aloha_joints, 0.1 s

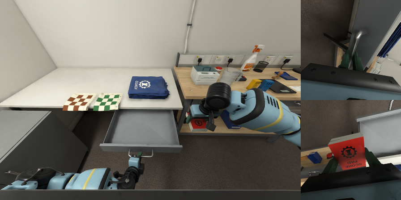R joints 80 51 -66 119 67 -96 62, 450 -234 991, 21 -1 -98, -1 100 -1, 73. L joints 48 30 -98 113 -28 -76 10, 362 61 773, 81 -17 -56, 57 -1 82, 12. Torso joints 486. Base. Head 0 42. Camera 139 0 1415, 74 0 -67, 0 -100 0
[0.840, 0.530, -1.716, 1.967, -0.489, -1.329, 0.169, 0.11, 1.405, 0.884, -1.154, 2.077, 1.175, -1.673, 1.073, 0.67, 0.486, 0.000, 0.000, 0.000, 0.001, 0.732]

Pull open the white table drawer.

[0.830, 0.530, -1.723, 1.980, -0.500, -1.339, 0.163, 0.00, 1.404, 0.886, -1.153, 2.080, 1.176, -1.673, 1.074, 0.58, 0.486, 0.000, 0.000, 0.000, -0.001, 0.732]
